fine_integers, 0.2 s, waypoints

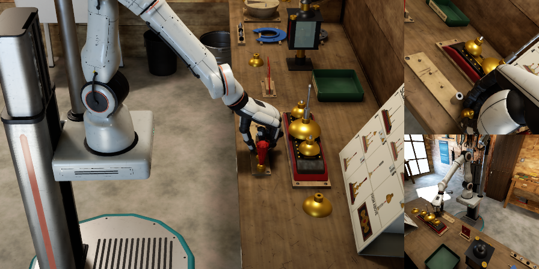R 521 -44 32, 0 0 -100, 97 26 0, 17, tips 22 48 176, 34 86 177, 9 87 177, -14 57 87, -30 57 78. Base. Camera 325 -1452 1040, 1 82 -57, 100 -2 -1
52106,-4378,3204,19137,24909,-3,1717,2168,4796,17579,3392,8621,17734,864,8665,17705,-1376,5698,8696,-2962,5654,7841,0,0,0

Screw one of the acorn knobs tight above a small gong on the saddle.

52106,-4378,5204,19139,24905,-25,236,2332,6418,17058,3254,7879,17491,823,7951,17390,-1376,5805,8304,-2963,5752,7554,-41,21,-2
